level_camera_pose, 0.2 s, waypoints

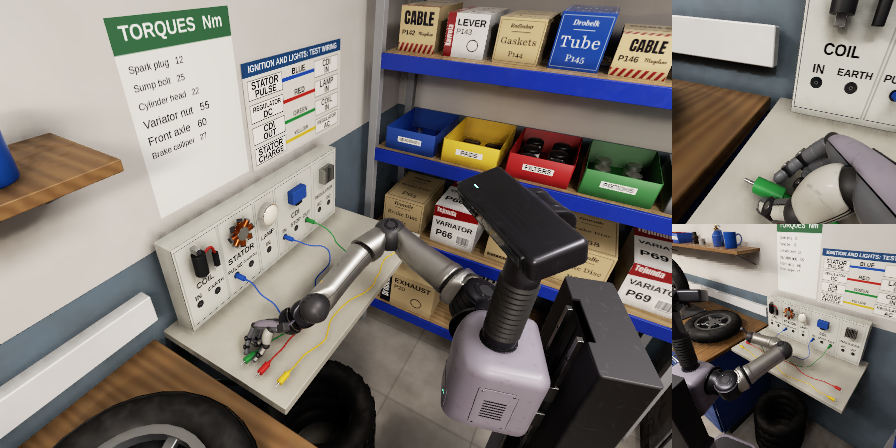R -201 797 611, -43 74 -51, -77 0 64, 9, tips 12 25 105, 12 55 106, 5 37 62, -8 34 55. Base. Camera 810, 0 56 83, 100 -1 0
R450699403457574449423500564009t500500500i500500500m500500500r500500500 B500500500

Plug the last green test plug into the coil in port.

R450699403457574449423500564001t500506500i501494500m500499500
